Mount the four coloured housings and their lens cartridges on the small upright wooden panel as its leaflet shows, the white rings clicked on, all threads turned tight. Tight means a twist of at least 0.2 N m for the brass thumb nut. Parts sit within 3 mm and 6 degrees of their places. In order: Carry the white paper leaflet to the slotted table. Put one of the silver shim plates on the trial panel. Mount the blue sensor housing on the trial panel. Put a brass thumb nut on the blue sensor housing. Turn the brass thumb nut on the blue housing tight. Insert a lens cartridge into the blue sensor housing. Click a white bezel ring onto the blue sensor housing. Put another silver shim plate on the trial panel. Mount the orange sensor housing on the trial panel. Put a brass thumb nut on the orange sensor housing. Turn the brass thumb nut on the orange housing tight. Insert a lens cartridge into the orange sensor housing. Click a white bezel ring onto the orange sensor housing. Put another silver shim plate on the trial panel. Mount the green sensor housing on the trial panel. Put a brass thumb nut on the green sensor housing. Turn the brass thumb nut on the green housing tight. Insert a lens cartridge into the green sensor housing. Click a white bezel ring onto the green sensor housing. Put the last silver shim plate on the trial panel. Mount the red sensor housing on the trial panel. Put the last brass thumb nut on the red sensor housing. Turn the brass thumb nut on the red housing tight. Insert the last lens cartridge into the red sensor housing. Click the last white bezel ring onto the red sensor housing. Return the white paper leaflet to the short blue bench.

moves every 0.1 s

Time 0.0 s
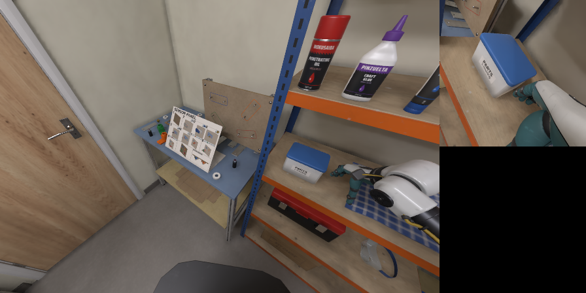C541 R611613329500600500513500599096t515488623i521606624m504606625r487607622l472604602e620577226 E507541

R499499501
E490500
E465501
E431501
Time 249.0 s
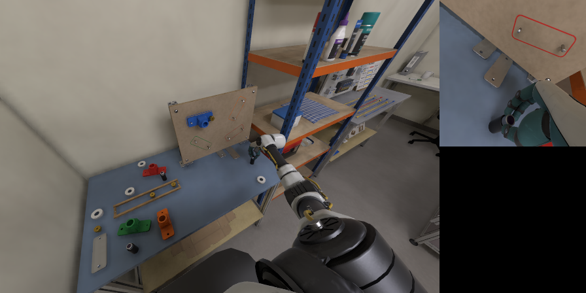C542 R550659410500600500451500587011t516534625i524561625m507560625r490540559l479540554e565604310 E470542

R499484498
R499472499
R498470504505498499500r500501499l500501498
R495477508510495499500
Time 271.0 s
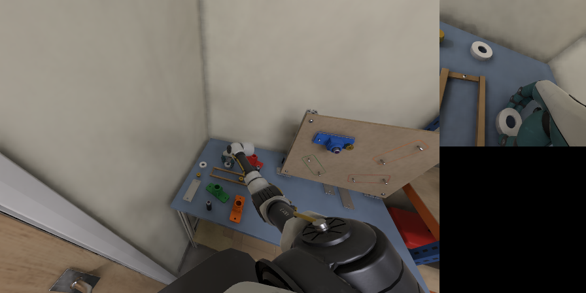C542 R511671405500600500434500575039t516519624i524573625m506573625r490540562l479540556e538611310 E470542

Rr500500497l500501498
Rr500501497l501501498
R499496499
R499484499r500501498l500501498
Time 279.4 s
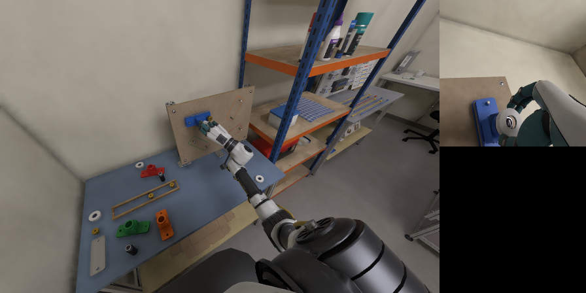C542 R480594397449500586439430464040t515518624i523573625m506573625r490543556l478542551e546622293 E470542

hold
hold
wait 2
R499498499
R498498501
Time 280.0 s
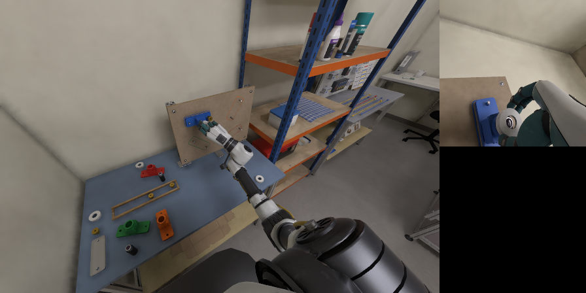C542 R480594397449500586439430464040t515518624i523573625m506573625r490543556l478542551e546622293 E470542

R497498502
R497498503
R497499502
R496499503t502529492i499485497m500486496
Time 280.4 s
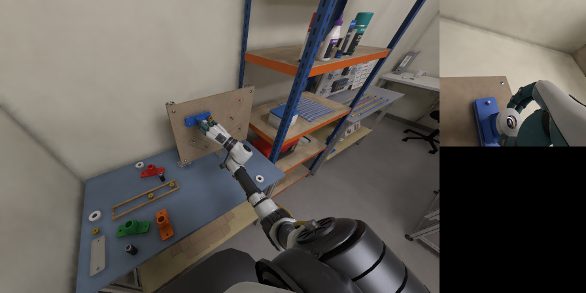C542 R480593398449500586439430464040t515518624i523573625m506573625r490543556l478542551e545622294 E470542

R495499505t502533490i499484496m500484495
R495499506t503536488i498482495m500482494
R494499507
R494499508
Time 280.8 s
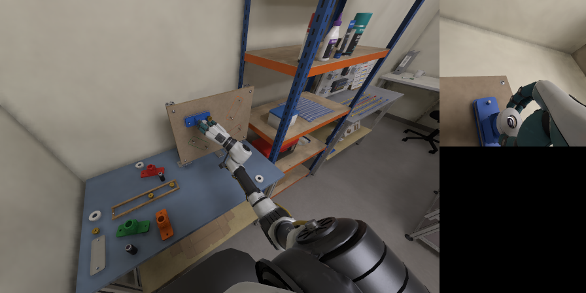C542 R479594399449500586439430464039t515519624i524572625m506573625r490543556l478542551e544621296 E470542

R493499509
R493499510
R492499511
R498500502
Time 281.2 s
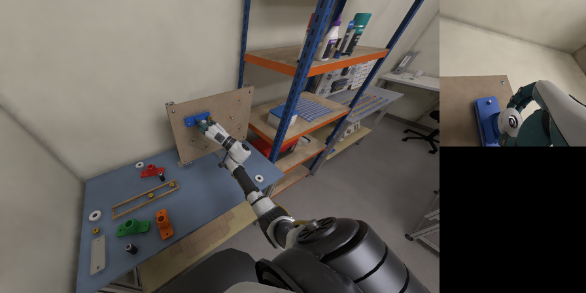C542 R478594400449500586439430464039t515518624i523572624m506573625r490543556l478542551e542621297 E470542

R498499501
hold
hold
hold
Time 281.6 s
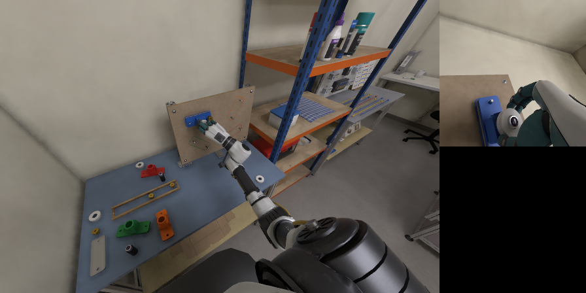C542 R479594399449500586439430464039t515518624i523571625m506573625r490543556l478542551e544621295 E470542

hold
R502497496t503534490i499485497m500485495
R502497495t502527494i499489498m500488496
R502498494
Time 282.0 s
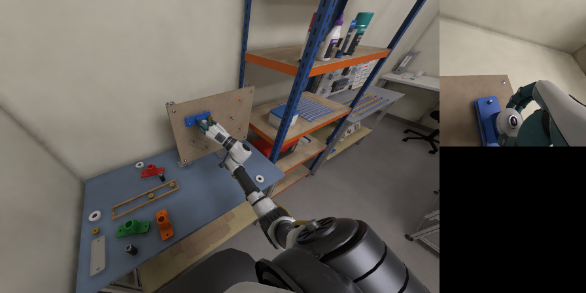C542 R479594399449500586439430464039t516518624i524572625m506573625r490543556l478542551e544621295 E470542

R502498494
R502498494m500488496
R502498494
hold
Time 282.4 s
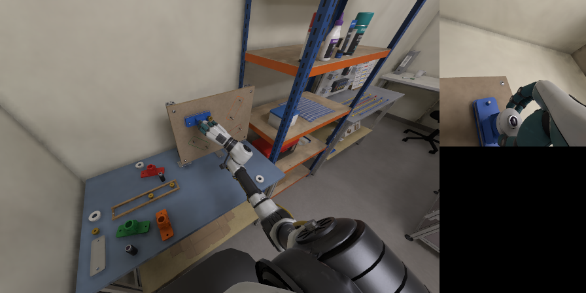C542 R480594397449500586439430464039t516518625i524572625m506573625r490543556l478542551e546622293 E470542

hold
hold
hold
R500498497500499500500
R501498495
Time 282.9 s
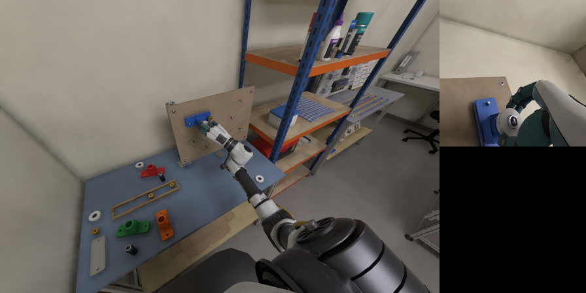C542 R480594397449500586439430464039t516518625i524572625m506573625r490543556l478542551e546622293 E470542

R502498494
R502498494
hold
hold
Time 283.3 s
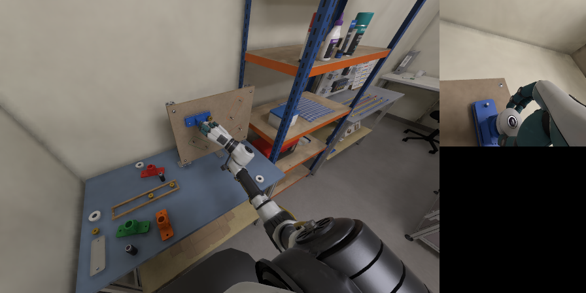C542 R481594395448500586439429463039t516518625i524572625m506573625r490543556l478542551e548622292 E470542

R500498499
hold
hold
hold
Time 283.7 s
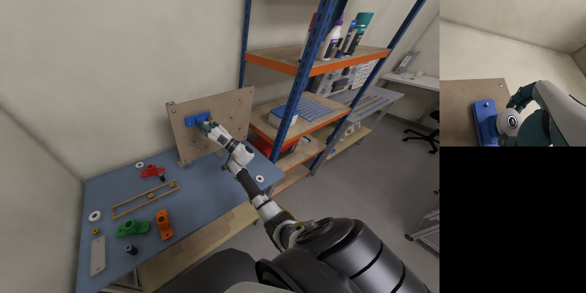C542 R481594395448500586439429463039t516518625i524572625m506573625r490543556l478542551e548622292 E470542

R499498500500501500500
R498498501
R497498502
R497498503
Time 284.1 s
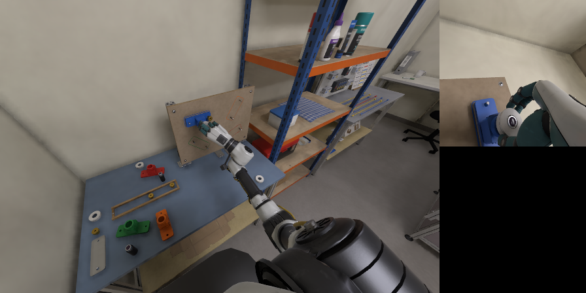C542 R481593396449500586439429464039t516518625i524572625m506573625r490543556l478542551e547622292 E470542

R497498503
R497498503
R497498503
R497498503t502530491i498486496m500487495
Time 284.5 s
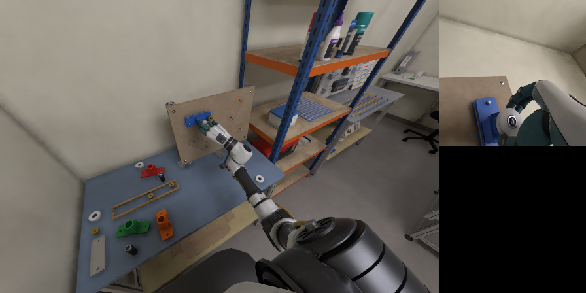C542 R480593398449500586439429464039t516518625i524572625m506573625r490543556l478542551e546622294 E470542

R497498502t502534489i498484496m500485495
R497498502t503538487i498482495m500483494
R498498503
R497498503
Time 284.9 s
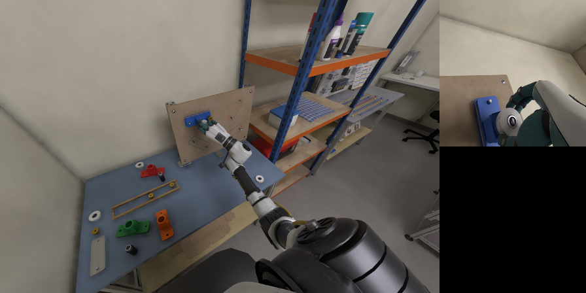C542 R479594399449500586439429464039t516518624i525572625m507573625r490543556l478542551e544621295 E470542

R497498503
R497498503
R497498503
R497497503
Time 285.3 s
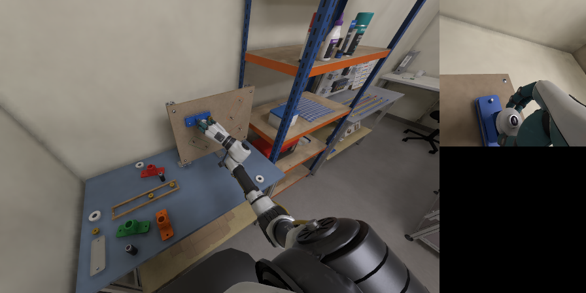C542 R478594401449500586439429464039t517518624i525571625m507573625r490543556l478542551e543621296 E470542

R497497503
R497497504
R496498505
R496498506
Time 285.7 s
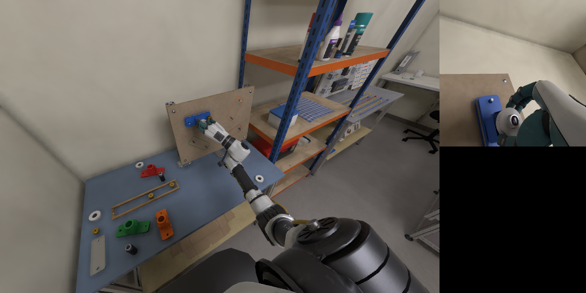C542 R477594402449500586439429463039t517518624i525571625m507572624r490543556l478542551e542620298 E470542

R495498507t501537487m499484495
R494498508
R494498509
R494498510i497484496m499486496
